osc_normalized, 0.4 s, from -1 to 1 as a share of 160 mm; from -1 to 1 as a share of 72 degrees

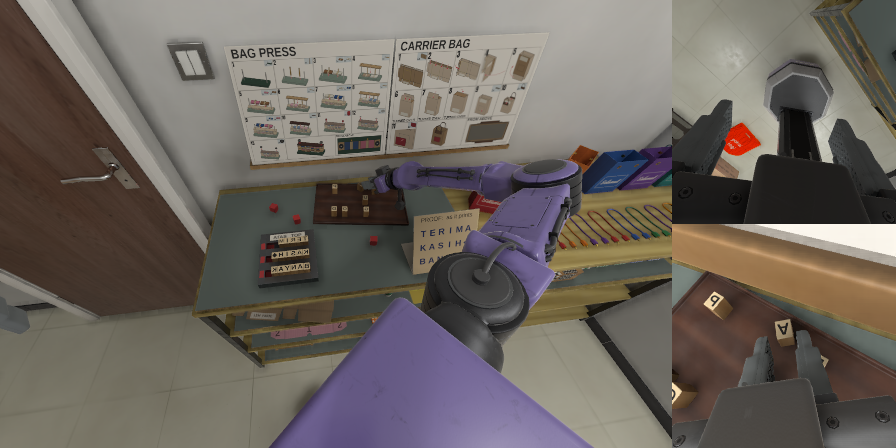R 495 -635 73, 76 -8 -64, -10 -99 0, 25. L 427 176 406, 0 0 -100, 0 -100 0, 94. Head -46 51. Camera 103 -55 692, 44 -45 -78, -72 -69 0

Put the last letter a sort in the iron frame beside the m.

[0.151, -0.006, -0.127, 0.001, 0.000, -0.008, 0.47, 0.000, 0.000, 0.000, 0.000, 0.000, 0.000, -1.00, 0.000, 0.000]
